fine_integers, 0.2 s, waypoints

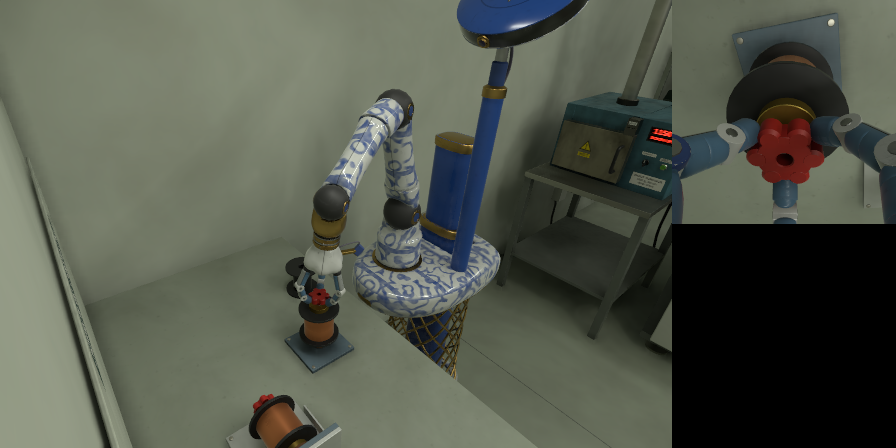R 450 117 166, 7 -8 -99, 65 76 -1, 38, tips 0 -26 146, 24 14 147, -23 14 147. Base. Camera 888 740 796, -53 -69 -49, -80 61 2
44965,11688,16619,10603,28567,-734,3788,0,-2613,14609,2426,1367,14655,-2281,1416,14653,0,0,0

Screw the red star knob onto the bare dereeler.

45035,11709,16693,19202,24290,-270,3533,0,-2550,14585,2148,1278,14559,-2246,1229,14611,-15,34,2
